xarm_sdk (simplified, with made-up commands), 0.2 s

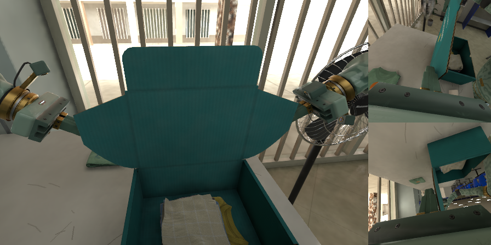R 572 -309 227, 8 81 -58, -100 9 0, 0. L 580 147 228, 5 -81 -58, -100 -7 0, 0. Base. Head -8 30. Camera 226 -13 445, 86 -12 -50, -14 -99 0
right.set_servo_cartesian([572.4, -309.1, 226.8, -179.7, 54.6, -95.1])
right.set_gripper_position(0)
left.set_servo_cartesian([579.9, 146.6, 228.2, 179.8, -54.8, -85.9])
left.set_gripper_position(0)
base.move(0.0, 0.0, 0.0)
head.move(-8.0, 29.9)

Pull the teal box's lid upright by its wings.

right.set_servo_cartesian([562.8, -307.1, 226.9, -179.1, 54.9, -94.6])
left.set_servo_cartesian([571.3, 144.7, 228.5, 179.5, -55.2, -85.7])
base.move(0.0, -0.1, 0.0)
